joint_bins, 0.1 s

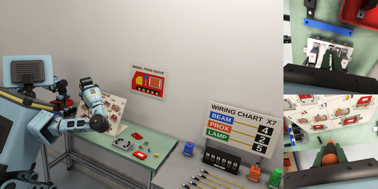R joints 149 71 -71 124 -62 102 -121, 380 -293 251, 26 21 -94, 6 -98 -20, 29. L joints 131 27 -87 103 100 -94 -12, 478 80 81, 0 -1 -100, 100 1 0, 8. Torso joints 337. Base. Camera -694 -1318 979, 81 44 -40, 50 -86 6

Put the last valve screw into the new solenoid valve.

128 128 128 128 128 128 128 0 128 128 128 129 128 128 128 0 128 128 128 128
